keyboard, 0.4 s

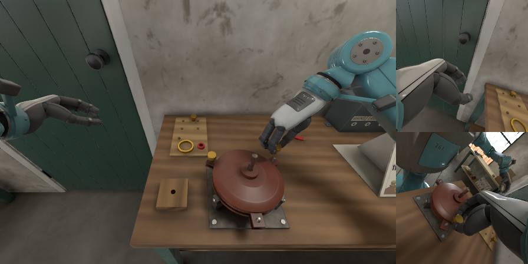R 197 284 256, 0 100 1, -95 0 -32, 17, tips 15 30 124, 24 62 125, 7 62 125. L -278 244 323, 63 64 43, 57 0 -82, 34, tips 15 -22 124, 23 -72 126, 6 -71 126. Base. Head 0 43. Camera 414, 0 68 73, 100 0 0

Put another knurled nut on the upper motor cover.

R> d5 f11 s4 q1 x15
